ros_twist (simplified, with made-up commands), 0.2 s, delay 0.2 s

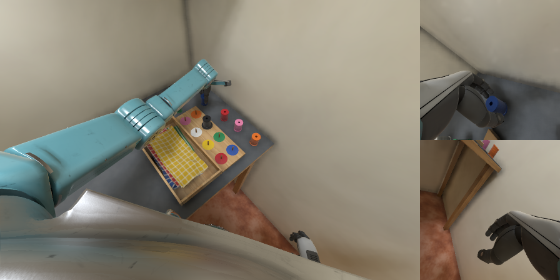R 201 -268 663, 10 0 -100, 100 0 10, 34, tips 15 22 125, 21 71 125, 4 71 126. L 677 201 822, 0 0 -100, -89 -46 0, 50, tips 15 -15 124, 21 -79 125, 4 -79 126. Base. Camera 128 19 1366, 51 15 -85, 27 -96 0

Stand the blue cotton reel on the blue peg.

right_twist: {linear: {x: 0.000, y: 0.000, z: 0.000}, angular: {x: 0.00, y: 0.00, z: 0.00}}
right_gripper: {position: 0.034}
right_thumb: {thumb_x: 0.000, thumb_y: 0.000, thumb_z: 0.000}
right_index: {index_x: 0.000, index_y: 0.000, index_z: 0.000}
right_middle: {middle_x: 0.000, middle_y: 0.000, middle_z: 0.000}
left_twist: {linear: {x: 0.000, y: 0.000, z: 0.000}, angular: {x: 0.00, y: 0.00, z: 0.00}}
left_gripper: {position: 0.040}
left_thumb: {thumb_x: -0.001, thumb_y: -0.024, thumb_z: 0.000}
left_index: {index_x: 0.000, index_y: 0.022, index_z: 0.000}
left_middle: {middle_x: 0.000, middle_y: 0.025, middle_z: 0.000}
cmd_vel: {linear: {x: 0.000, y: 0.000}, angular: {z: 0.00}}
